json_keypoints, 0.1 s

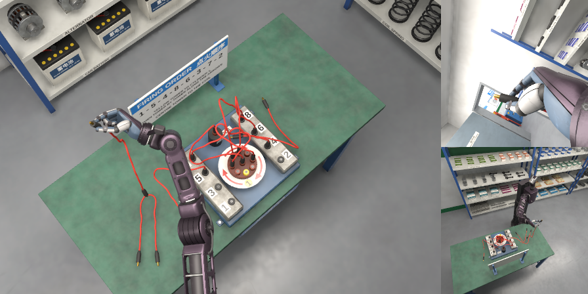R 611 -462 594, 49 80 34, 85 -52 0, 3, tips 11 27 105, 13 48 105, 5 38 53, -9 35 48, -18 35 43. Base. Camera 54 -199 1744, 20 -32 -93, -83 -56 1
{"arm": {"points": [551.9, -559.0, 553.7, 600.7, -456.4, 594.1, 620.6, -468.5, 594.0], "thumb": [11.3, 27.3, 104.5], "index": [13.3, 48.5, 105.4], "middle": [5.5, 38.0, 53.2], "ring": [-8.7, 35.1, 47.6], "little": [-17.9, 34.6, 43.1]}, "base": [0.0, 0.0, 0.000]}

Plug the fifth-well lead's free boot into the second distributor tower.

{"arm": {"points": [559.3, -563.7, 502.5, 622.5, -467.8, 538.7, 638.2, -480.2, 538.7], "thumb": [15.9, 56.8, 90.9], "index": [19.1, 20.7, 90.1], "middle": [5.5, 38.0, 53.0], "ring": [-8.8, 35.3, 47.3], "little": [-17.6, 34.0, 43.4]}, "base": [-0.1, 0.0, 0.000]}
